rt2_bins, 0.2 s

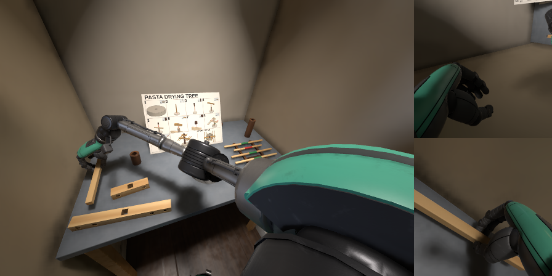R 668 -50 64, 8 0 -100, 42 91 3, 13, tips 15 32 124, 24 60 125, 6 60 126, -10 41 56, -22 41 51. L 521 17 673, 49 59 -64, -68 72 15, 20, tips 15 -30 125, 21 -64 125, 4 -64 125, -12 -65 122, -28 -67 109. Base. Head -45 31. Camera 128 -64 531, 52 -61 -60, -70 -70 10

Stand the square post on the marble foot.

0 126 123 145 129 103 126 254 128 128 128 128 128 128 128 128 128 128 128 128 128 128 128 128 128 128 128 128 128 202 128 128 128 128 128 128 128 128 128 128 128 128 128 128 128 128 128 128 128 128
